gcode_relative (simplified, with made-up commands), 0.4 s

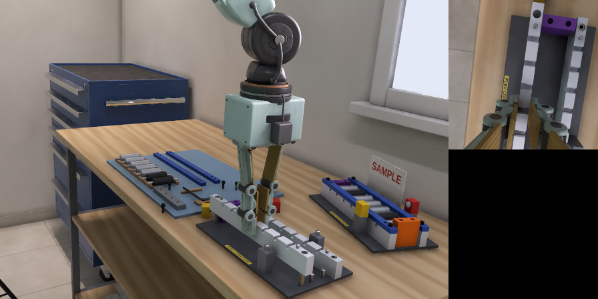R 920 -352 70, 2 1 -100, 100 -1 2, 15. Base. Camera 421 -951 429, 55 79 -27, 83 -56 6

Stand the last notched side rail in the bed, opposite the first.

G91 G1 X0.0 Y0.0 Z-19.6 A0.0 B0.0 C0.0 S7.4
